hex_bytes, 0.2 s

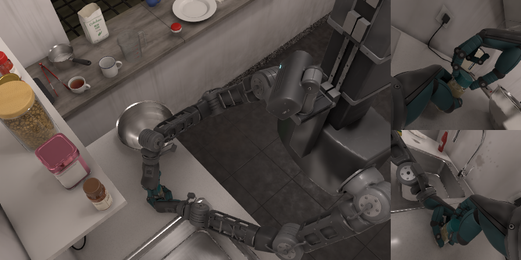R -218 1305 566, -1 100 1, -16 1 -99, 31, tips 15 22 124, 24 66 125, 6 68 125, -10 40 59. L -228 1363 589, -42 27 86, 90 0 44, 16, tips 16 -31 122, 22 -60 124, 6 -65 123, -10 -43 56. Base. Camera 1407, -4 84 54, 100 5 0

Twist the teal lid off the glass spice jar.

800800800800800800D6C8008008008008008008008008008008087F2800800800800800800FD17F780380D80080080080780D800800800800800800800
